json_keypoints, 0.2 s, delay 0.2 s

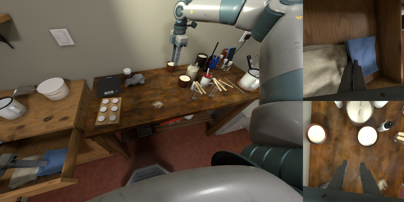R 695 -317 326, 0 0 -100, -100 0 0, 36. L 359 531 32, 0 -52 -86, 0 -86 52, 4. Base. Head -14 50. Camera 129 -18 676, 62 -16 -77, -25 -97 0
{"right": {"points": [694.9, -316.5, 445.5, 722.9, -316.8, 325.6, 667.3, -317.0, 325.5]}, "left": {"points": [359.1, 593.3, 134.4, 358.9, 521.1, 37.8, 358.9, 541.3, 25.6]}, "base": [0.0, 0.0, 0.000], "head": [-0.251, 0.878]}

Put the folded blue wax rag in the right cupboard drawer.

{"right": {"points": [694.9, -316.8, 445.6, 722.8, -316.9, 325.6, 667.2, -317.0, 325.5]}, "left": {"points": [359.2, 602.7, 139.9, 359.1, 520.1, 49.7, 359.0, 560.8, 25.0]}, "base": [0.1, -0.1, 0.000], "head": [-0.251, 0.877]}
